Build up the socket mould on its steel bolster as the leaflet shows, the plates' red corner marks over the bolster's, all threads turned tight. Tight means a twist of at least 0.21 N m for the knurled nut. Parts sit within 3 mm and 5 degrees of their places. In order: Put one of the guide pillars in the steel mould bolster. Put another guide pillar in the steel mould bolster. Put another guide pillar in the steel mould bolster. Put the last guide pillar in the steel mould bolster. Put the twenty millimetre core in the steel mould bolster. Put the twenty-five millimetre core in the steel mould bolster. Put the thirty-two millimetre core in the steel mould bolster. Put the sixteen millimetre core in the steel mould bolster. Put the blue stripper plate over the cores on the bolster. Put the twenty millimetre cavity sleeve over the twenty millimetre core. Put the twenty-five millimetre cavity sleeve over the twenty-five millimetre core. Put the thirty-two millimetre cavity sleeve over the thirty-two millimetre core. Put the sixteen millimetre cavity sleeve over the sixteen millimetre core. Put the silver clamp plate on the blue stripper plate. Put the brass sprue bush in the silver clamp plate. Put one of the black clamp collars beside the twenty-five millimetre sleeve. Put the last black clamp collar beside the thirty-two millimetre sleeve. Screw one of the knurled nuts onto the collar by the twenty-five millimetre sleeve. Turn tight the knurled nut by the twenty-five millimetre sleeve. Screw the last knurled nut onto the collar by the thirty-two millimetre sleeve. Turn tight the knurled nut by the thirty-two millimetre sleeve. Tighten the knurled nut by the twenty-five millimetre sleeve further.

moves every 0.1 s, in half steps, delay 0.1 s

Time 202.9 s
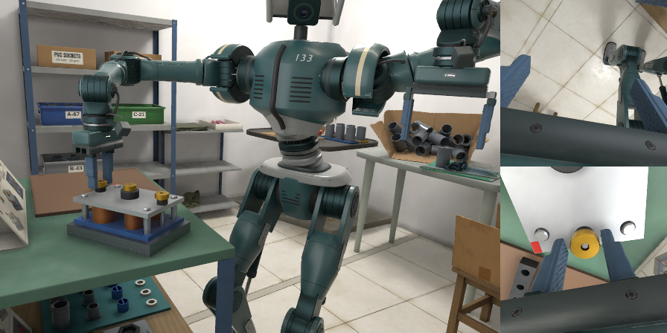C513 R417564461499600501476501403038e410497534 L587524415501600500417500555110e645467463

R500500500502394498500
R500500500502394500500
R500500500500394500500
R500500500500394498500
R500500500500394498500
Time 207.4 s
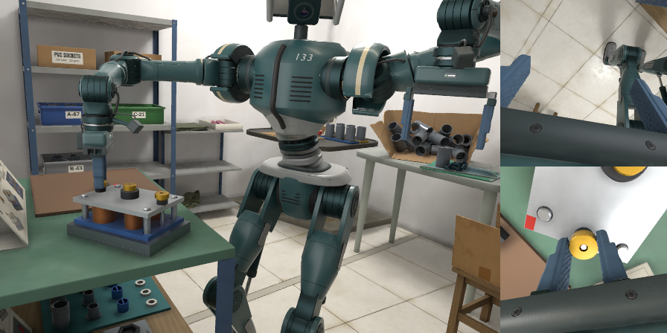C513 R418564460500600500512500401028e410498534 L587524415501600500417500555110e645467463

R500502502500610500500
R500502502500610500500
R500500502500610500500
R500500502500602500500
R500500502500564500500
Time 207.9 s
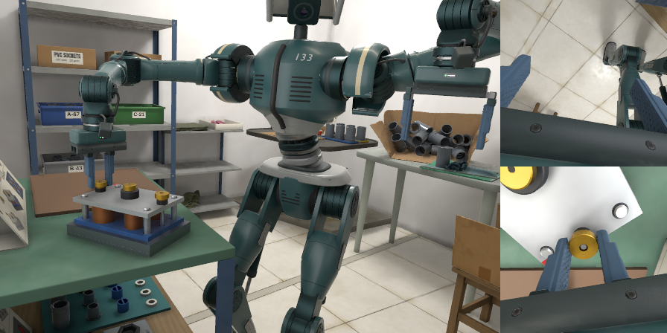C513 R417564460499600500428500430030e410497534 L587524415501600500417500555110e645467463

R502500500500522500500
R502500500500504500500
hold
R502500500500502500510
hold
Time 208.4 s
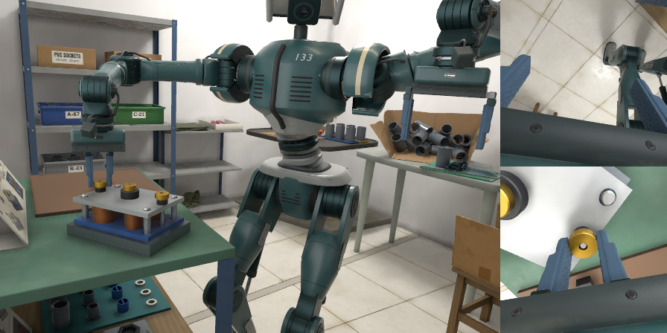C513 R417564461499600500407500462028e410498534 L587524415501600500417500555110e645467463

hold
hold
R500496498500498500500
R502480498500492500500
R504464498500482500500
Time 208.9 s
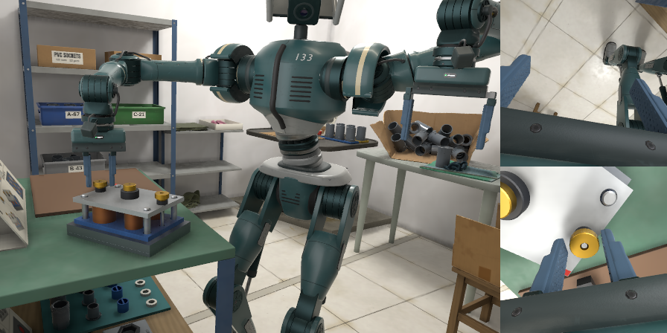C513 R418563460499600501408500462038e410498534 L587524415501600500417500555110e645467463

R512464495500450500500e502478496
R520472491500420498500
R523480489500404498500
R525486489500398500500
R525488489500394500500
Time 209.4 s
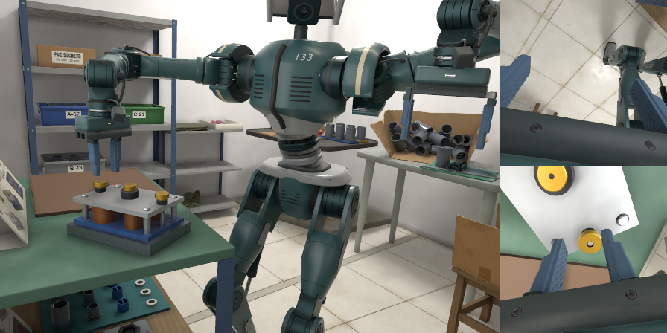C513 R421556459500600500441500419038e410494533 L587524415501600500417500555110e645467463

R525490489502394500500
R525492489502396500500
R523492489500396498500
R524492491500394498500e505492488
R526494491500394500500
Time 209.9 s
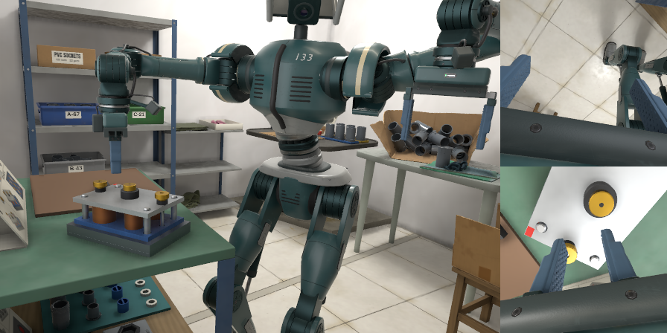C513 R429553455500600500546500411038e412494528 L587524415501600500417500555110e645467463

R525496489500396500500
R525496489500394500500
R525496489500394500500
R526498491502396498500
R525498489502396498500
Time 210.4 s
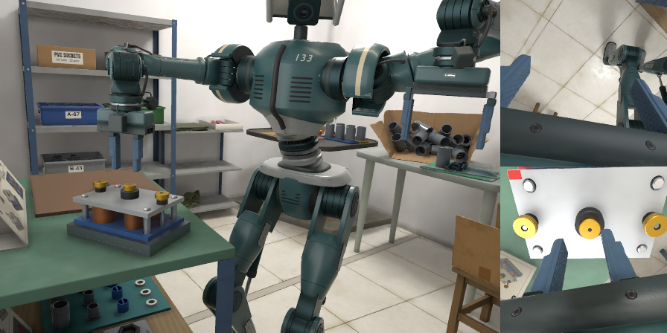C513 R436551452499600500600501491038e413493524 L587524415501600500417500555110e645468463

R523498489500396500500
R525498489498394500500e507498486
R526500491500394498500e507498486
R525500489500394500500e509498483
R525502489500396500500e509502483
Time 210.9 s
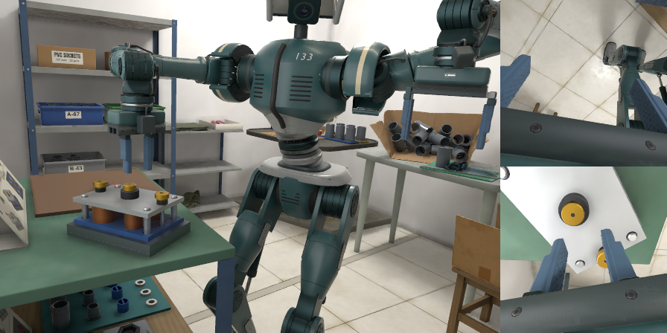C513 R443551449500600500561500579038e416493520 L587524415501600500417500555110e645467463

R525502489500396500500e509504483
R523502489500394498500e511500481
R524504491502394500500
R526504491500396500500
R525504489500396500500
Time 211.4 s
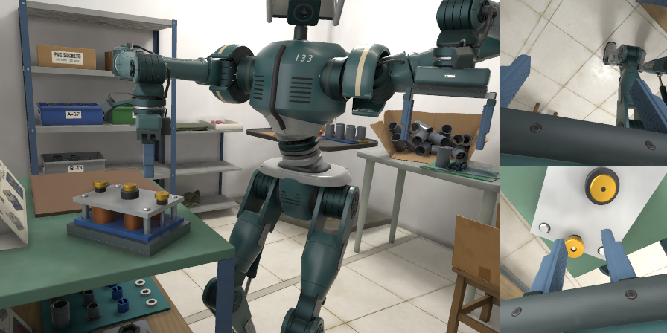C513 R449552447500600500475500597038e418494515 L587524415501600501417500555110e645468463

R525510489500396500500
R523512489500400498500
R522516491500408500500
R516520493500432500500
R510524495500458500500
